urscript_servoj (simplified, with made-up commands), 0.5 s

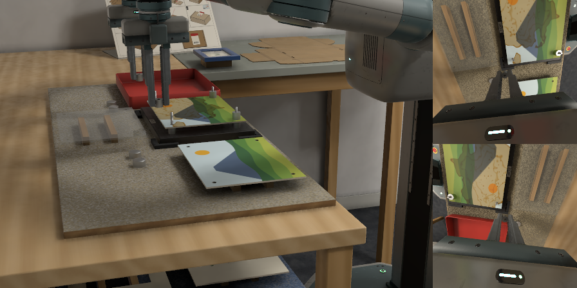R joints 108 25 -101 85 -73 89 -32, 660 -124 114, -1 0 -100, 100 0 -1, 17. L joints 104 27 -93 86 102 -94 -31, 659 138 114, -1 0 -100, -100 0 1, 17. Torso joints 580. Base. Camera 882 1459 452, -24 -92 -31, -97 26 -1
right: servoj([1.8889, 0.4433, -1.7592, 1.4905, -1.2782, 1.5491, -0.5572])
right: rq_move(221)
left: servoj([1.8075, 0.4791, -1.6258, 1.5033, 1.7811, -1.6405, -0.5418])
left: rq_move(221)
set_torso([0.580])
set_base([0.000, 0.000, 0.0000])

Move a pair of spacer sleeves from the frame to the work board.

right: servoj([1.8354, 0.4200, -1.7930, 1.0945, -1.3084, 1.5840, -0.9238])
right: rq_move(229)
left: servoj([1.7678, 0.4688, -1.6417, 1.1230, 1.7188, -1.6631, -0.9123])
left: rq_move(230)
